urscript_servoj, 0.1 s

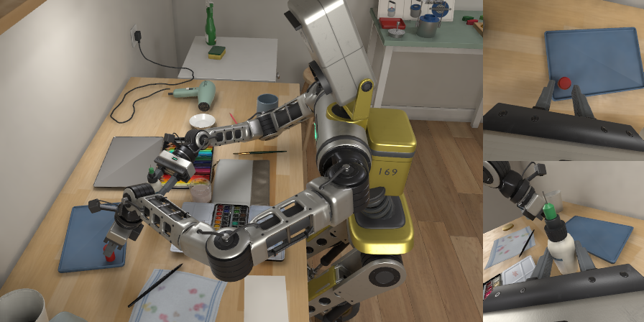R joints 42 22 -48 92 -112 36 -24, 548 47 101, 46 83 -31, 87 -49 0, 41. L joints 80 41 -86 80 64 -63 -140, 619 225 58, 48 -4 -88, -8 -100 0, 34. Torso joints 302. Base. Camera 202 998 944, 8 -80 -60, -99 -10 0
servoj([0.7293, 0.3834, -0.8339, 1.6044, -1.9471, 0.6356, -0.4148]) # right
rq_move(160) # right
servoj([1.3912, 0.7081, -1.5012, 1.4023, 1.1255, -1.1017, -2.4442]) # left
rq_move(176) # left
set_torso([0.302])
set_base([0.000, 0.000, 0.0000])

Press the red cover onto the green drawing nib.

servoj([0.7290, 0.3838, -0.8336, 1.6053, -1.9460, 0.6352, -0.4156]) # right
rq_move(186) # right
servoj([1.3599, 0.6673, -1.5067, 1.3277, 1.1126, -1.0575, -2.4656]) # left
set_base([0.000, 0.000, 0.0003])
